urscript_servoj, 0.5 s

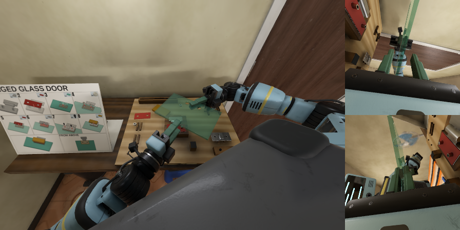R joints 55 72 -47 98 -14 68 -10, 429 -267 1039, 1 100 -1, 0 -1 -100, 8. L joints 54 15 -71 126 -8 -39 -47, 361 -156 1038, 48 -87 0, 0 0 100, 40. Torso joints 451. Base. Head -27 48. Camera 157 -36 1365, 60 -30 -74, -45 -89 0
servoj([0.9674, 1.2518, -0.8235, 1.7188, -0.2371, 1.1868, -0.1671]) # right
rq_move(237) # right
servoj([0.9495, 0.2589, -1.2441, 2.2046, -0.1438, -0.6729, -0.8289]) # left
rq_move(162) # left
set_torso([0.451])
set_base([0.000, 0.000, 0.0000])
set_head([-0.4702, 0.8361])

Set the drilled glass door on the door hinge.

servoj([0.9639, 1.2508, -0.8221, 1.7186, -0.2272, 1.1883, -0.1683]) # right
rq_move(255) # right
servoj([0.9824, 0.1821, -1.2449, 2.1057, -0.1352, -0.6572, -0.8288]) # left
set_base([0.000, 0.000, -0.0001])
set_head([-0.4682, 0.8360])
